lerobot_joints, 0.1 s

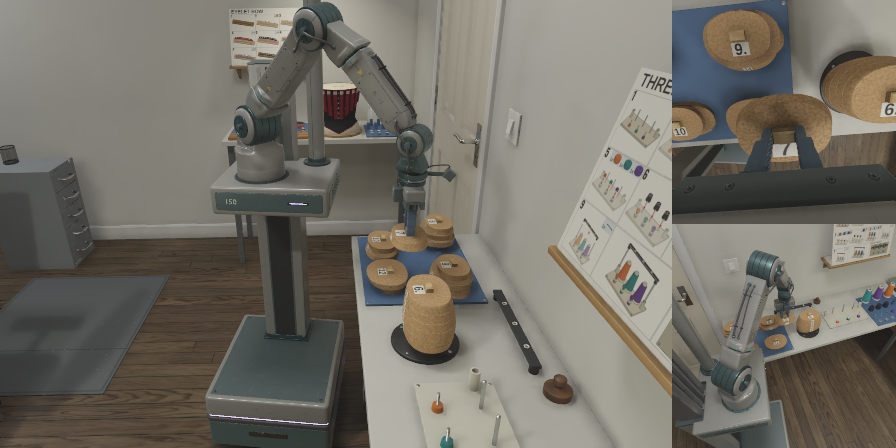R joints -51 39 11 101 -11 41 -30, 328 446 207, 0 -1 -100, 99 13 -1, 27. Torso joints 600. Base. Camera 1455 407 740, -90 -12 -42, -12 99 -2
{"j1.pos": -50.6, "j2.pos": 39.4, "j3.pos": 11.4, "j4.pos": 101.1, "j5.pos": -10.9, "j6.pos": 41.0, "j7.pos": -30.0, "grip.pos": 24, "t1.pos": 600.3, "forward.pos": 0.0, "left.pos": 0.0, "turn_left.pos": 0.0}

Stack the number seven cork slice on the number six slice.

{"j1.pos": -47.2, "j2.pos": 43.8, "j3.pos": 11.5, "j4.pos": 91.9, "j5.pos": -11.3, "j6.pos": 45.5, "j7.pos": -34.1, "grip.pos": 17, "t1.pos": 600.3, "forward.pos": -0.1, "left.pos": 0.0, "turn_left.pos": 0.0}
